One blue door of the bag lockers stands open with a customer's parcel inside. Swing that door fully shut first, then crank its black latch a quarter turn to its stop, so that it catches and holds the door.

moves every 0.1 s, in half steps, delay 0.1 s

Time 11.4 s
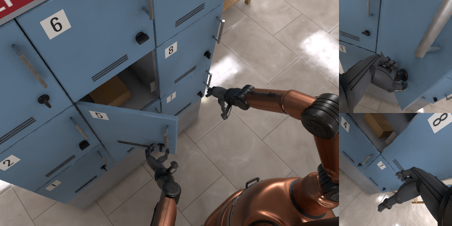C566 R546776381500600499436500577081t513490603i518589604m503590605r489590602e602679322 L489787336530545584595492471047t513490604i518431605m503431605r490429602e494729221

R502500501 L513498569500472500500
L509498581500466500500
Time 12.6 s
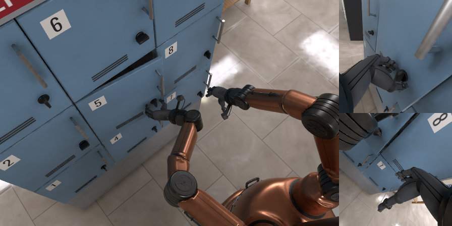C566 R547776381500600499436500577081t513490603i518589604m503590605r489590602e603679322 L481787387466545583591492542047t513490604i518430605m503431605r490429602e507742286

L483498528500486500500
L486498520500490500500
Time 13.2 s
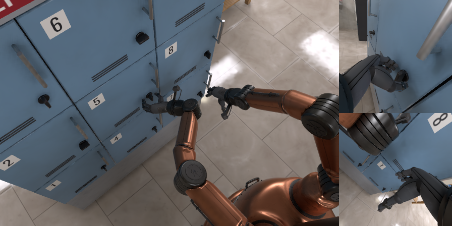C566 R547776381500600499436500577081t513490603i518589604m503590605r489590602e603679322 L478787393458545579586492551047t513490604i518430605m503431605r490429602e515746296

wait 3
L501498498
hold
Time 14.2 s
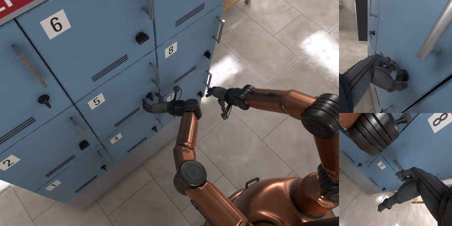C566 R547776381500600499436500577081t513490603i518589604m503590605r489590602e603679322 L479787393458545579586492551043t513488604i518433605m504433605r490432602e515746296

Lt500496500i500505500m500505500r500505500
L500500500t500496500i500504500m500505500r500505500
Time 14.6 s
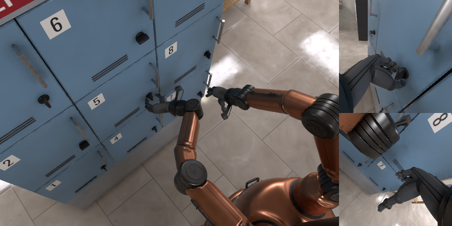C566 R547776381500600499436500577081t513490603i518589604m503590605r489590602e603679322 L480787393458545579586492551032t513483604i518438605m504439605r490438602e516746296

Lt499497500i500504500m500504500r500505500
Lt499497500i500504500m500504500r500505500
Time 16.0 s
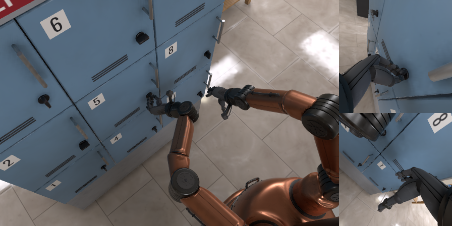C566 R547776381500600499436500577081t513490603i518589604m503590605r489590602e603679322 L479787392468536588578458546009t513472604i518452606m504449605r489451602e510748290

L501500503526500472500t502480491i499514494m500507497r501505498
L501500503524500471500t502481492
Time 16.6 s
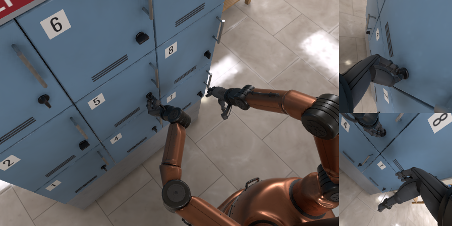C566 R547776381500600499436500577081t513490603i518589604m503590605r489590602e603679322 L479787392477520595559425529005t514469603i517451605m503451605r489454602e504752282

L503500503524500471500
L503500503527500470500
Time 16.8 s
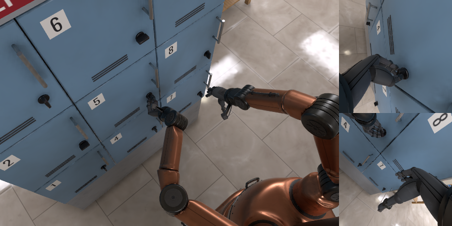C566 R546776381500600499436500577081t513490603i518589604m503590605r489590602e602678322 L479787392479514597551417523005t514469603i517451606m503451605r489454602e502755279

L503500503526502472500
L503500503526502472500
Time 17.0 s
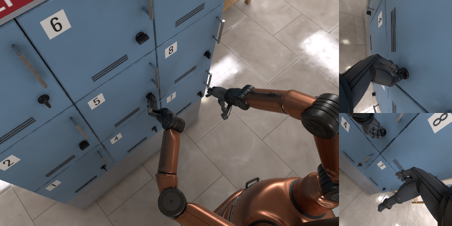C566 R547776381500600499436500577081t513490603i518589604m503590605r489590602e602679322 L479788392480507598541410515005t514469603i517451606m503451605r489454602e501757276

L503500503524502471500
L503500503524500471500t500482493i499516493
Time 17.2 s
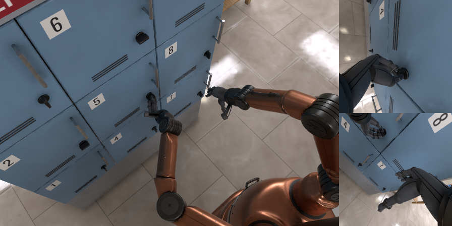C566 R547776381500600499436500577081t513490603i518589604m503590605r489590602e602679322 L479788392481500598531405506005t514469603i517451606m503451605r489454602e501760274

L505498504526500472500e502536486
L504498506526502472500
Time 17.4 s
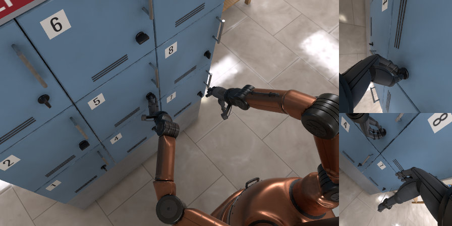C566 R547776381500600499436500577081t513490603i518589604m503590605r489590602e602679322 L479788392480494598521402498005t514469603i516451605m503451605r489454602e500763272

L504498506526502472500
L506498505526500472500
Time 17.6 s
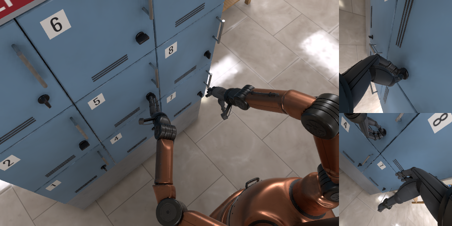C566 R546776381500600499436500577081t513490603i518589604m503590605r489590602e602679322 L478788392479487597510401489005t513469604i514451605m503451604r489455601e501767270

L506498507524500471500
L506496507522502475500t501481492r501501500
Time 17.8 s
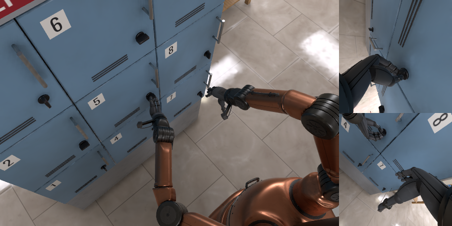C566 R546776381500600499436500577081t513490603i518589604m503590605r489590602e602679322 L478788392477481595500402480005t512470604i514453605m503451604r489453602e501770268

L506494507517502481500
L506492507511500490500t502479491i503513495
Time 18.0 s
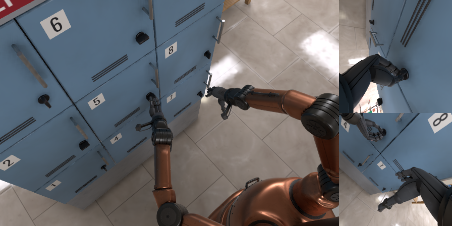C566 R546776381500600499436500577081t513490603i518589604m503590605r489590602e602679322 L478789392476476594492404474006t511471604i514454604m503451604r489452602e501773267

hold
hold
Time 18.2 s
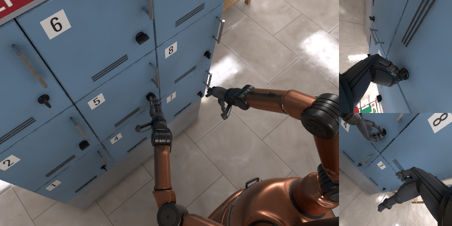C566 R546776381500600499436500577081t513490603i518589604m503590605r489590602e603679322 L479789392475475594489405471006t511471604i517454605m503451604r490451602e501773267

Li498510496r500503499
Lt501483494i498507497m500504499r500502500
L505490504503500499500t500494498i499502499m500501499r500501500
L507492503t500501500i501499500m500499500r500499500
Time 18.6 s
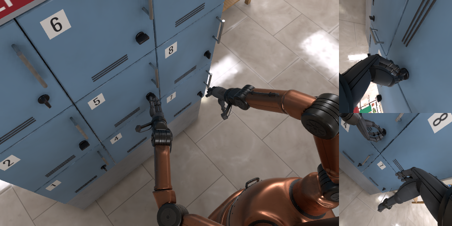C566 R546776381500600499436500577081t513490603i518589604m503590605r489590602e603679322 L479789392475475594489405471006t512471604i518454605m503451605r490451602e502774267

L508492501t500504500i501498500m500497500r500497500
L509492500t500506500i501496500m500495500r500495500
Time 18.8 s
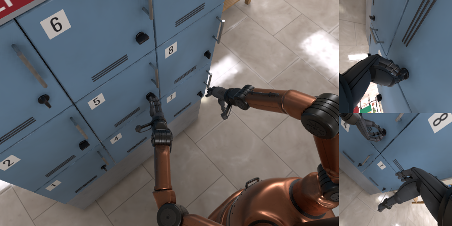C566 R546776381500600499436500577081t513490603i518589604m503590605r489590602e602679322 L479788392475475593488405471008t512472604i519453605m503450605r490450602e501774267

L512496492t500516500i501483500m500485500r500483500e503516493
L516498485t501523500i499471498m500477499r500478500e503522484
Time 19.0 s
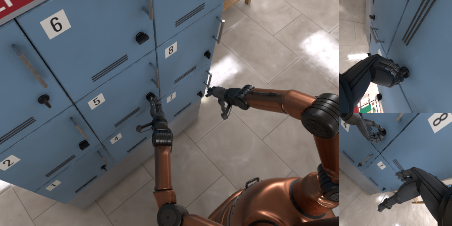C566 R547776381500600499436500577081t513490603i518589604m503590605r489590602e602679322 L480788392475474593488405471014t512474604i520450606m503446605r490448602e502774267

L521500472i498473498m500479499e502526472
L531502461i497487499m500488500r500489500
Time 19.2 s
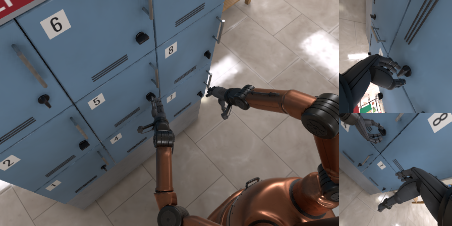C566 R547776381500600499436500577081t513490603i518589604m503590605r489590602e602679322 L481788390475474593488405470037t512485605i521437606m503435605r489435602e502777265

L540500450m500497501r500495500
L547500444i499502501e494522445
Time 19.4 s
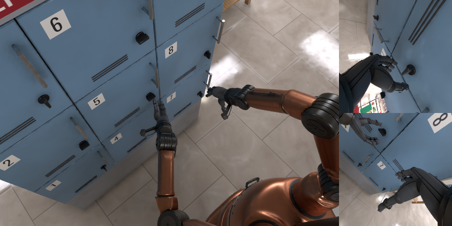C566 R547776381500600499436500577081t513490603i518589604m503590605r489590602e602678322 L485788386475474593488405470060t512496605i519422604m503424605r489426602e502780261

L547500444m500501500e492512446
L544498447e492504450
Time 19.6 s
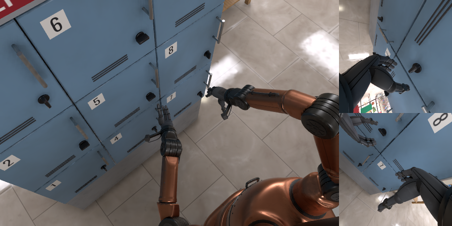C566 R547777381500600499436500577081t513490603i518589604m503590605r489590602e602679322 L490788380475474593488405470061t512497604i518423605m503424606r489424602e502783255

L537500457e498506460
L528500467
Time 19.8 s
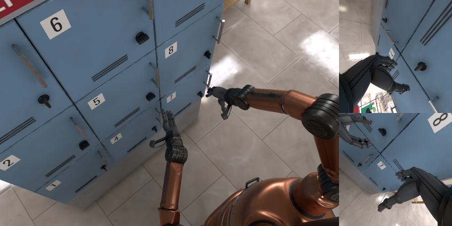C566 R547776381500600499436500577081t513490603i518589604m503590605r489590602e603679322 L494787374475474593488405470061t512497604i518424605m503424605r489424602e501784249

L515500482
hold
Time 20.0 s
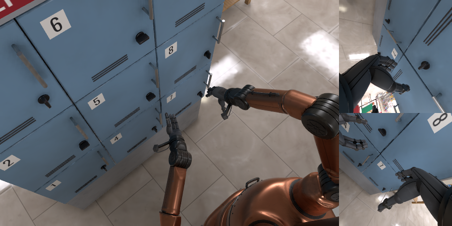C566 R547776381500600499436500577081t513490603i518589604m503590605r489590602e602678322 L498787370475474593488405470061t512497604i518424605m503424605r489424602e501785245

L502500501
hold
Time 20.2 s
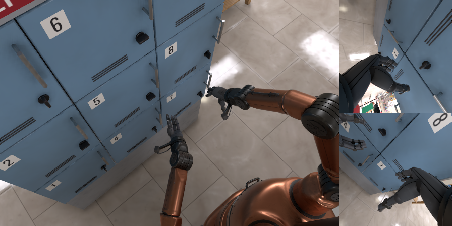C566 R547776381500600499436500577081t513490603i518589604m503590605r489590602e602678322 L498788370475474593488405470061t512497604i518424605m503424605r489424602e501785245

hold
hold
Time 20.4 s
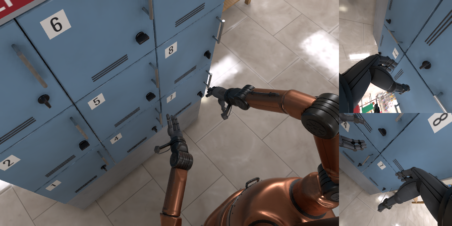C566 R547776381500600499436500577081t513490603i518589604m503590605r489590602e602678322 L498788370475474593488405470061t512497604i518424605m503424605r489424602e501785245

hold
hold
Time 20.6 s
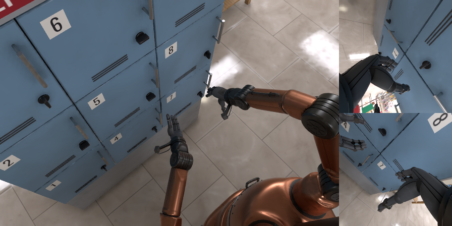C566 R547776381500600499436500577081t513490603i518589604m503590605r489590602e602678322 L498788370475474593488405470061t512497604i518424605m503424605r489424602e501785245

hold
hold
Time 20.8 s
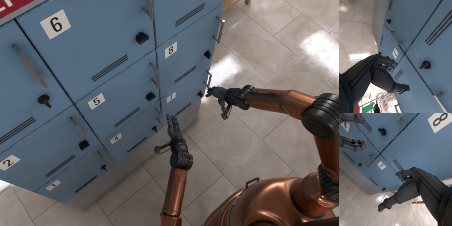C566 R547776381500600499436500577081t513490603i518589604m503590605r489590602e602678322 L498788370475474593488405470061t512497604i518424605m503424605r489424602e501785245

hold
hold
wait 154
done
